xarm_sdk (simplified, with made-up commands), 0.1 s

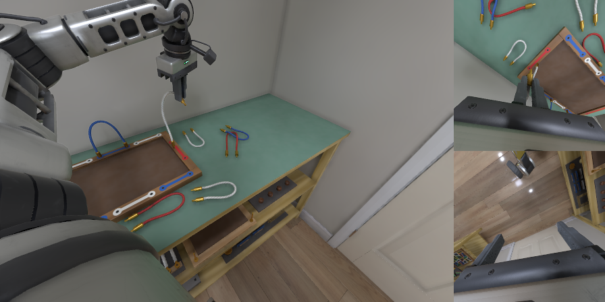R 300 -290 1054, 0 0 -100, 56 83 0, 110. L 434 455 1086, 4 22 -97, -98 -17 -8, 11. Base. Head 35 41. Camera 108 49 1300, 61 44 -66, 58 -81 0
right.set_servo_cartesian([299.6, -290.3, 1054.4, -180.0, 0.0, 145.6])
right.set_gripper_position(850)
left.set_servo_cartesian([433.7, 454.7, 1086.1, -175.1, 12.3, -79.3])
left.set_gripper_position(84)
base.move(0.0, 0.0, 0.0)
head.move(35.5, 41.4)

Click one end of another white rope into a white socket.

right.set_servo_cartesian([299.7, -290.4, 1054.2, -180.0, 0.0, 145.6])
left.set_servo_cartesian([411.1, 445.1, 1075.0, -178.2, 15.8, -85.5])
left.set_gripper_position(0)
